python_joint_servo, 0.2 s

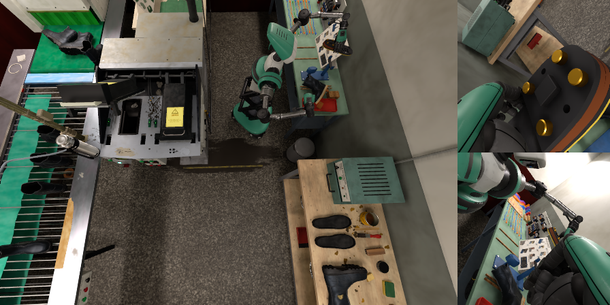R joints 79 90 -41 100 159 -96 -74, 339 -305 1223, 14 47 -87, -26 87 42, 0, tips 21 44 80, 18 48 125, 7 44 74, -10 40 66, -22 38 60. L joints -38 118 60 73 139 -85 -71, 517 347 1170, 14 2 -99, -18 98 -1, 80, tips 18 -2 125, 21 -97 126, 5 -97 125, -13 -99 122, -28 -94 107. Torso joints 248. Base. Camera -19 -1226 2448, -7 26 -96, 96 29 1
right.servo_j([1.381, 1.562, -0.711, 1.741, 2.771, -1.676, -1.297])
right.gripper.move(0.000)
right.move_thumb(0.021, 0.044, 0.080)
right.move_index(0.018, 0.048, 0.125)
right.move_middle(0.007, 0.044, 0.074)
right.move_ring(-0.010, 0.040, 0.066)
right.move_little(-0.022, 0.038, 0.060)
left.servo_j([-0.671, 2.068, 1.042, 1.277, 2.426, -1.489, -1.239])
left.gripper.move(0.080)
left.move_thumb(0.018, -0.002, 0.125)
left.move_index(0.021, -0.097, 0.126)
left.move_middle(0.005, -0.097, 0.125)
left.move_ring(-0.013, -0.099, 0.122)
left.move_little(-0.028, -0.094, 0.107)
torso.move(0.248)
base.move(0.000, 0.000, 0.000)

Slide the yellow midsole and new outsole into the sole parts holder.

right.servo_j([1.380, 1.565, -0.712, 1.742, 2.773, -1.676, -1.299])
right.move_thumb(0.022, 0.045, 0.081)
right.move_index(0.017, 0.048, 0.125)
right.move_middle(0.006, 0.043, 0.074)
left.servo_j([-0.665, 2.062, 1.027, 1.251, 2.401, -1.448, -1.192])
left.gripper.move(0.065)
left.move_thumb(0.020, -0.056, 0.113)
left.move_index(0.021, -0.068, 0.126)
left.move_middle(0.004, -0.081, 0.124)
left.move_ring(-0.013, -0.092, 0.123)
left.move_little(-0.028, -0.094, 0.108)
